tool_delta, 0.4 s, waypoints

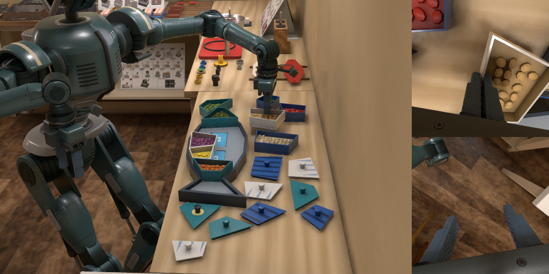R -357 666 1176, 0 100 0, 70 0 -71, 61. L 175 779 1723, 0 100 0, -24 0 -97, 2. Base. Camera 847, -2 45 89, 100 4 0

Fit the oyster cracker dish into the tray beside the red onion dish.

R500500500 L458542448500500553498 B500500500
